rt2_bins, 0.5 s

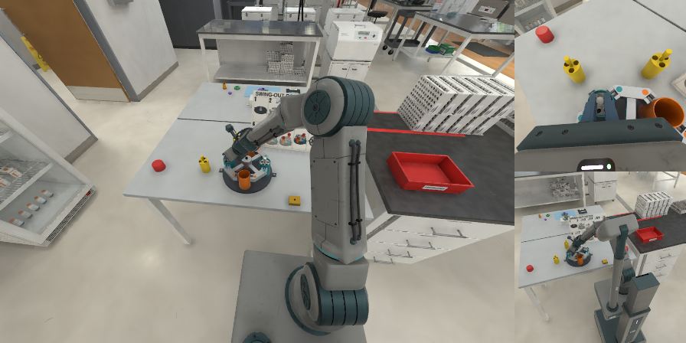R 561 355 117, 35 55 -76, 84 -54 -1, 13. Base. Head 6 50. Camera 0 158 690, 64 7 -76, 11 -99 0

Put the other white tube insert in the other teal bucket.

0 128 128 128 128 128 128 190 128 128 128 128 128
